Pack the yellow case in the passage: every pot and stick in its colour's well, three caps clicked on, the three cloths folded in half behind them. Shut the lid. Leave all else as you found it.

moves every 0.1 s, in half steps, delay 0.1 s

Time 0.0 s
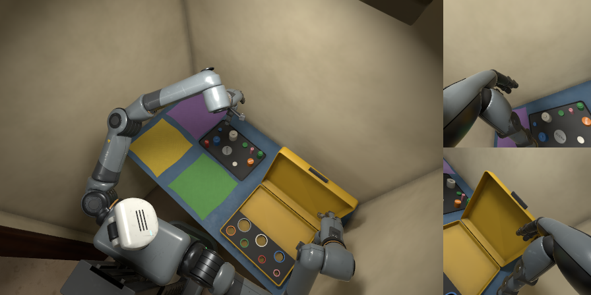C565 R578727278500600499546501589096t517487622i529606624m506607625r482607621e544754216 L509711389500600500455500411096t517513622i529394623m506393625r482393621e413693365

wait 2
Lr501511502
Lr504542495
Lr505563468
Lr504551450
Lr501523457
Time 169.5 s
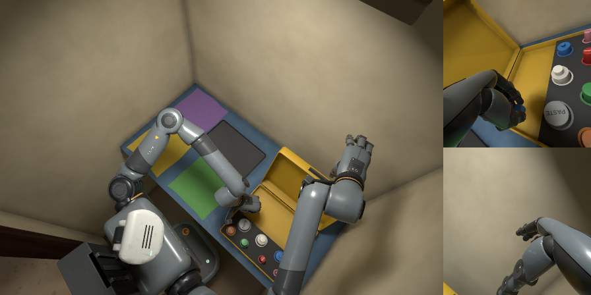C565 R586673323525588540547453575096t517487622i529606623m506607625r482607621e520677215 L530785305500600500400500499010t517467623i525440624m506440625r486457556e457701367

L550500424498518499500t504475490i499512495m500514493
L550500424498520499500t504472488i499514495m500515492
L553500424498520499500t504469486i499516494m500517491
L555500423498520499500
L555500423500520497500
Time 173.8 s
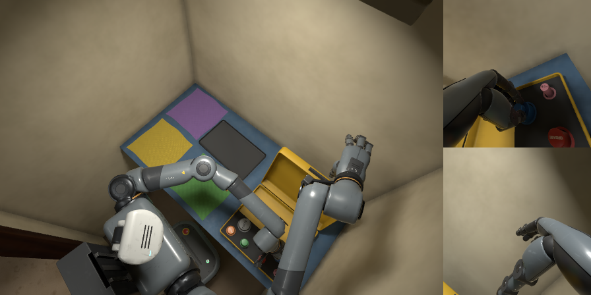C565 R586672323525588540547453575096t517487622i529606623m506607625r482607621e520677215 L560796262500600503407499535010t517467623i525440624m506440624r486457556e481722334

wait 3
L500518503
L500514503
L500510503
L499508502
L500504500
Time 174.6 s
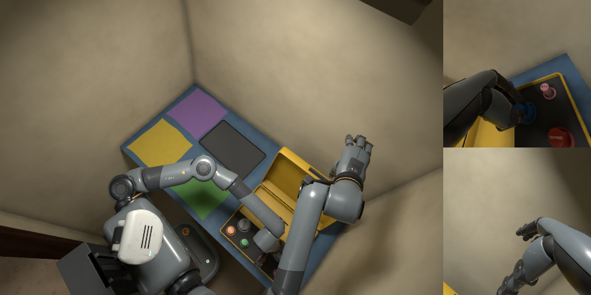C565 R586672323525588540547453575096t517487622i529606623m506607625r482607621e520677215 L560796262500600503407499536010t517467623i525440624m506440624r486457556e481722334

L500500500500500500500
L500496500
L500492500
L500492500t503475490i499512496m500513494
L500492500t502478492i499510497m500512495
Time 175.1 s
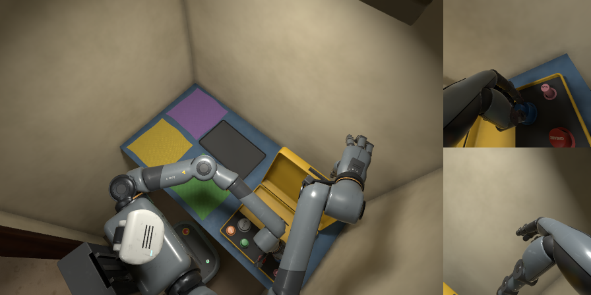C565 R587673323525588540547453575096t517487622i529606623m506607625r482607621e520677215 L560795262500600503407499536009t517467623i525440624m506440624r486457556e481722334

hold
hold
hold
hold
L499502502
L499504502
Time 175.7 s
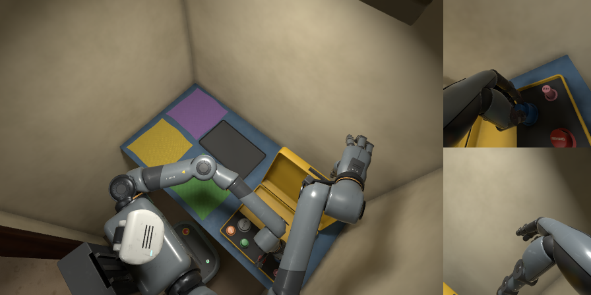C565 R586673323525588540547453575096t517487622i529606623m506607625r482607621e520677215 L560795262500600503407499535010t517467623i525439624m506440625r486457556e481721334

L500506500
hold
L498502499
hold
hold
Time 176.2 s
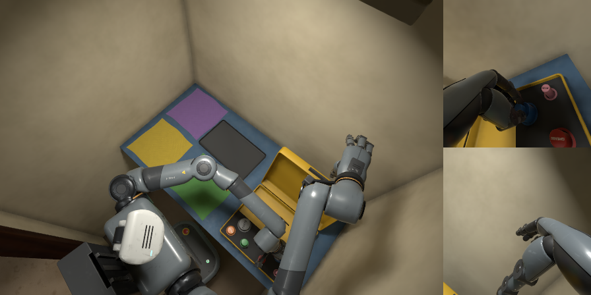C565 R586673323525588540547453575096t517487622i529606623m506607625r482607621e520677215 L560796262500600503407499535010t517467623i525439624m506440625r486457556e481722334

L499500502
hold
Lt502483494i499508497m500510495
L500500500t500494498i500503499m500503498
Lt500501500i500499500m500499500
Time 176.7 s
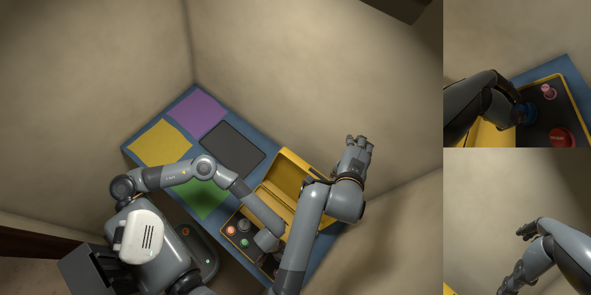C565 R586673323525588540547453575096t517487622i529606623m506607625r482607621e520677215 L560796262500600503407499536011t517467623i525439624m506440625r486457556e481722334

Lt500501500i500499500m500499500
Lt500501500i500498500m500498500
L500500500500500497500t500502500i500498500m500498500
Lt500505500i501494500m500494500r500501502
L500498500500500500500t500510500i501490500m500489500r500501505
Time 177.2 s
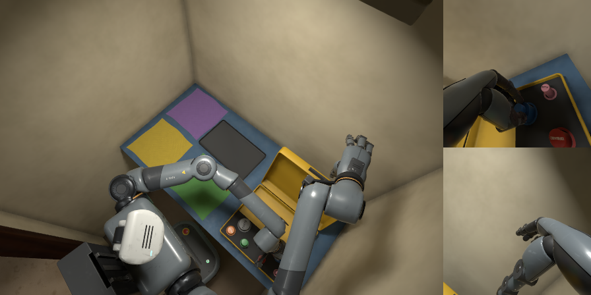C565 R586673323525588540547453575096t517487622i529606623m506607625r482607621e520677215 L560796262501600503407500536017t517470624i525436624m506436625r486457556e481722334

Lt500508500i501492500m500492500r500501505
Lr500501505
Lr500501505
Lr500501505
hold
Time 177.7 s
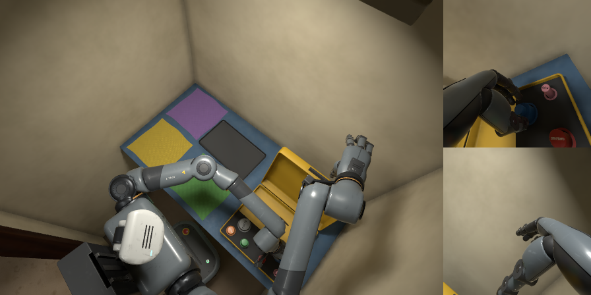C565 R586673323525588540547453575096t517487622i529606623m506607625r482607621e520677215 L560796262500600503407499536035t517479624i526427624m506428625r487459563e481722334

hold
hold
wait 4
L500494500
L500488500
L499478502
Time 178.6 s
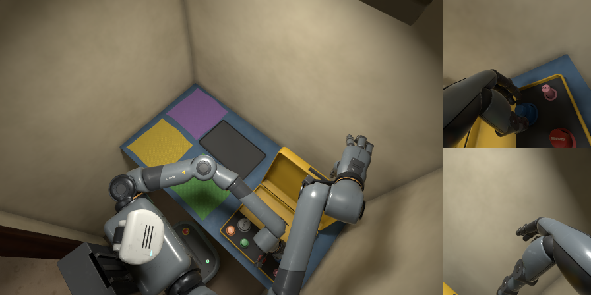C565 R586673323525588540547453575096t517487622i529606623m506607625r482607621e520677215 L560794262500600503407499536035t517479624i526427624m506427625r487459567e481721334

L499472502
L500474500
L500482500
hold
hold
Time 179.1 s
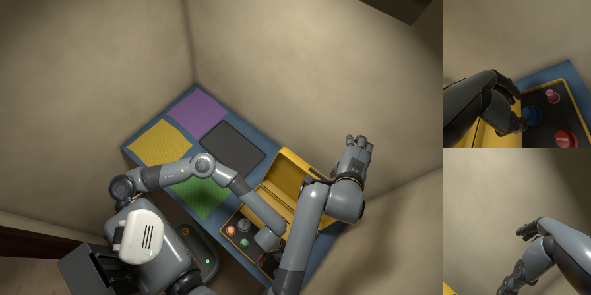C565 R586673323525588540547453575096t517487622i529606623m506607625r482607621e520677215 L560789262500600503407499535035t517479624i526427624m506427625r487459567e481719335

L498500499
hold
hold
L496500505
L492500509
L487498515
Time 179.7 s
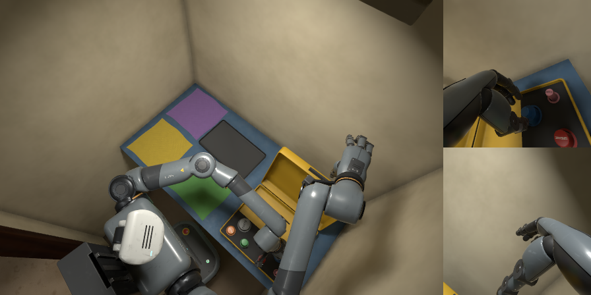C565 R586673323525588540547453575096t517487622i529606623m506607625r482607621e520677215 L559789263500600503407499536035t517479624i526427624m506427625r487459567e480718336

L480498520
L472498526
L466500529497500500500
L465500533
L463500536499500502500
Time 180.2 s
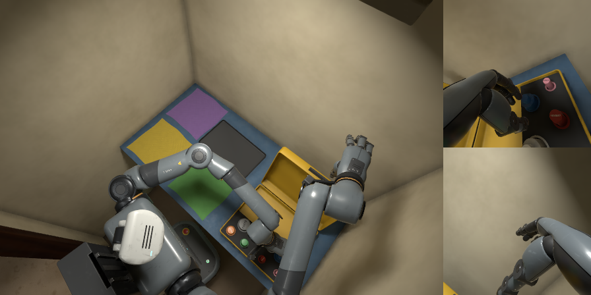C565 R586673323525588540547453575096t517487622i529606623m506607625r482607621e520677215 L553789269501600501407500536035t517479624i526427624m506427625r487459567e478715343

L461498535499500502500
L465498531
L471500527499500502500
L477500523
L484500515
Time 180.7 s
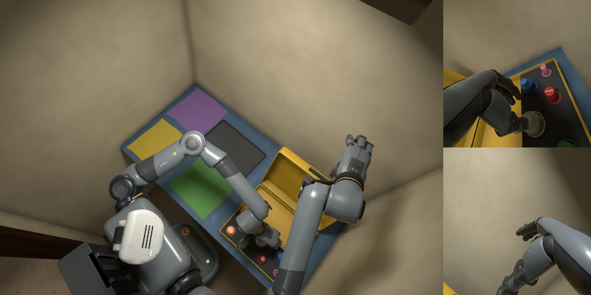C565 R586673323525588540547453575096t517487622i529606623m506607625r482607621e520677215 L544789278501600500406501535035t517479624i526427624m506427625r487459567e472712354

L489500509
hold
L499498502
hold
hold
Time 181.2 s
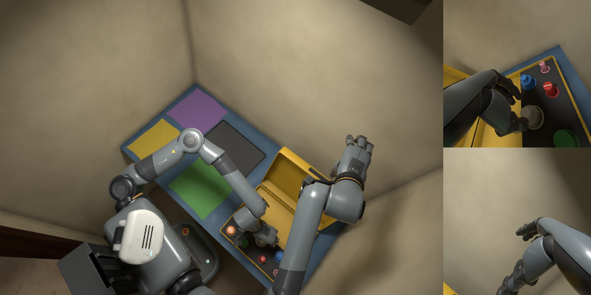C565 R586673323525588540547453575096t517487622i529606623m506607625r482607621e520677215 L542789279500600500406500535035t517479624i526427624m506427625r487459567e470711356

L500502500
L500506500
L500512500
L500514500
L500516500
L500516500
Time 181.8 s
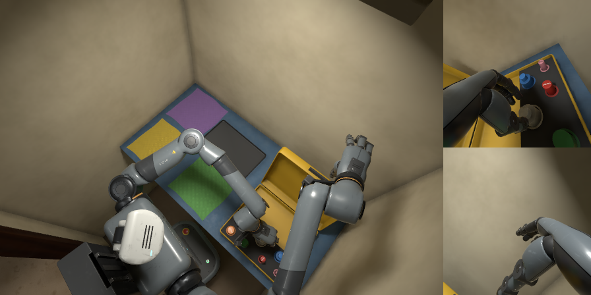C565 R586673323525588540547453575096t517487622i529606623m506607625r482607621e520677215 L542791279500600500407500536035t517479624i526427624m506427625r487459567e471712356

L499516502e503502497
L499516502e503502497
L498512499e503502497
L498508499
hold
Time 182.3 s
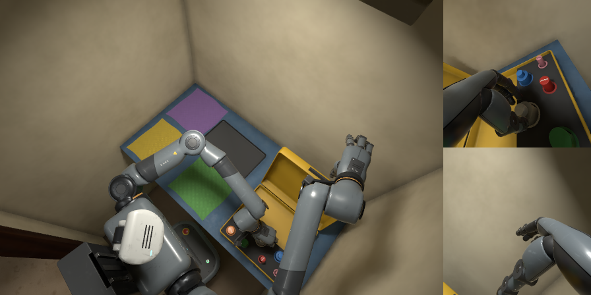C565 R586673323525588540547453575096t517487622i529606623m506607625r482607621e520677215 L542795279500600500407500536035t517479624i526427624m506427625r487459567e471713355

hold
L500500500
hold
Lt500497500i500502500m500504499
Lt500495500i500504500m500506499
Lt500495500
Lt500496500i500504500m500505500
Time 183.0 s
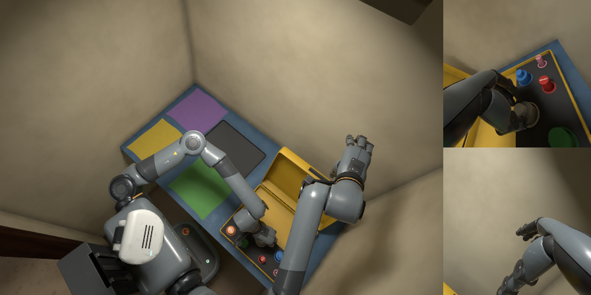C565 R586673323525588540547453575096t517487622i529606623m506607625r482607621e520677215 L542795279500600500407500535027t517475624i526431624m506433624r487459567e471713355

Lt500496500i500504500m500504500
Lt500496500i500504500m500504500
Lt500496500i500504500m500504500
Lt500501500i500504500m500499500
Li500504500m500499500
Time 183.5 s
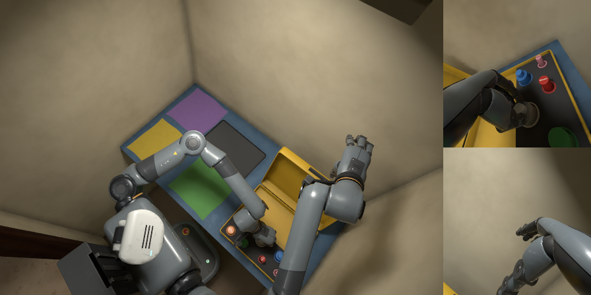C565 R586673323525588540547453575096t517487622i529606623m506607625r482607621e520677215 L542795279500600500407500535019t517472624i525436624m506437625r487459567e471713355

Lt500498500i500499500m500501500
Lt501485497i500504499m500507498r500500499
Lt502478493i499507497m500510496r500500497
Lt501483495
Lt502480493i499510497m500511496r500500497
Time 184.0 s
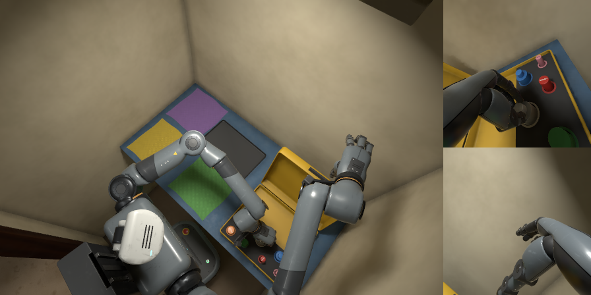C565 R586673323525588540547453575096t517487622i529606623m506607625r482607621e520677215 L542795279500600500407500535015t517469623i525436624m506437624r487459564e471713355

L500502500t502478492i499512496m500512495r500500497
Lr500500497
L500504500t502477491r500500497
L499508502i499512496m500513494r500500497
L499510502500500503500t503475490i499513496
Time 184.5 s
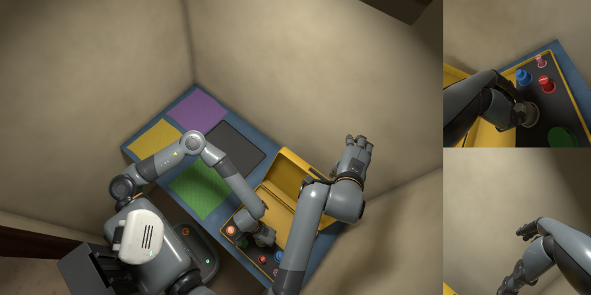C565 R586672323525588540547453575096t517487622i529606623m506607625r482607621e520677215 L542796279500600500406500535014t517468623i525437624m506437624r487459560e471713355

L499512502t503472488i499514495m500515493r500499498
L499514502t504470487i499516494m500516493
L499516502r500499499
L499518502i499515495m500515493r500499499
L499520502r500499499
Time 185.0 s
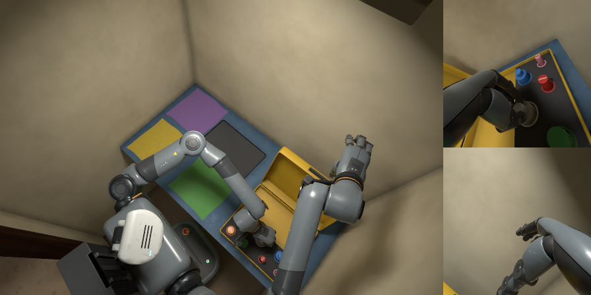C565 R586672323525588540547453575096t517487622i529606623m506607625r482607621e520677215 L542796279500600500406500535014t517468623i525438624m506438624r487458557e472714355

L499520502502500504500
L497522503
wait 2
L497520503
L499518502
L499514502502500501500
L499510502
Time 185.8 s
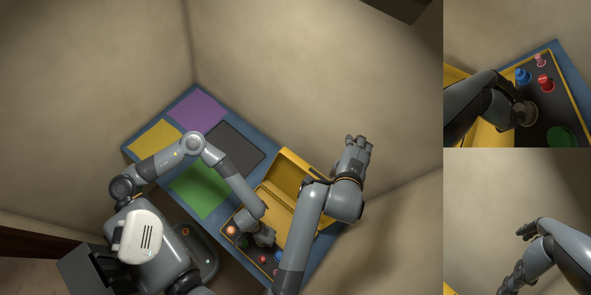C565 R586672323525588540547453575096t517487622i529606623m506607625r482607621e520677215 L542796279499600500406499535014t517469623i525438624m506438623r486457557e472714355

L499506502
L499504502
L499500502500500500500
L500498500
L500494500
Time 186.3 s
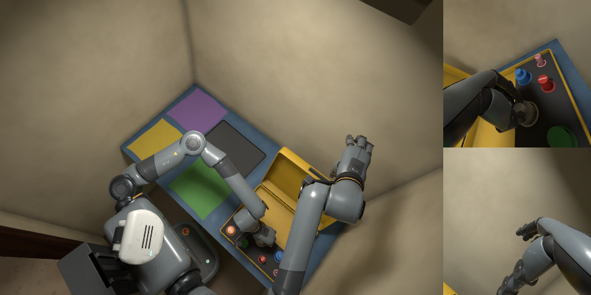C565 R586673323525588540547453575096t517487622i529606623m506607625r482607621e520677215 L542796279500600500407499535014t517468623i525437624m506438624r486457557e471714355

L500490500
L500492500498500499500
L500494500
hold
hold
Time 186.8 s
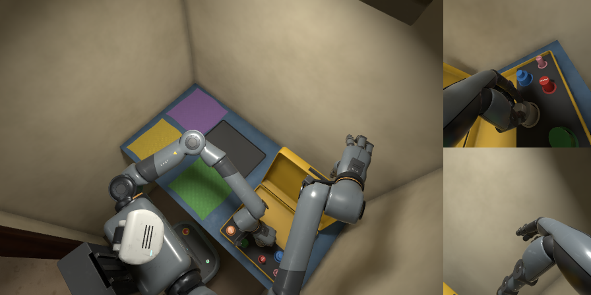C565 R586673323525588540547453575096t517487622i529606623m506607625r482607621e520677215 L542795279500600500407500535014t517468623i525437624m506438624r486457557e471713355

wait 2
L498502499
L498504499
L500504500
L500504500
L500504500
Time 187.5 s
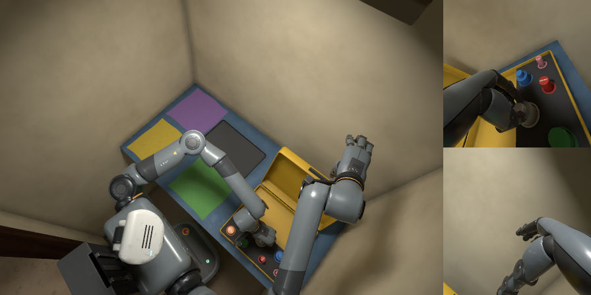C565 R586673323525588540547453575096t517487622i529606623m506607625r482607621e520677215 L542795279500600500406500535014t517468623i525437624m506438624r486457557e471713355

hold
L500502500
hold
hold
hold
